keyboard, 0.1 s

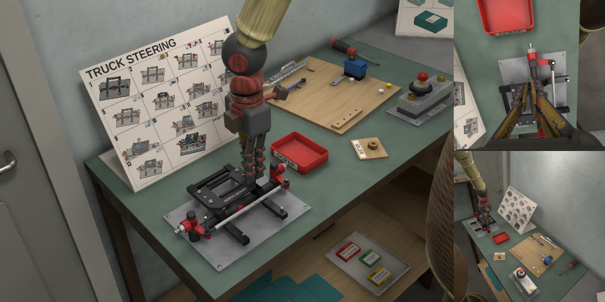R 5 662 786, 0 100 0, 55 0 -83, 8. Base. Camera 1621, -4 61 79, 100 7 0

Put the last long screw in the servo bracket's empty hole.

> z5
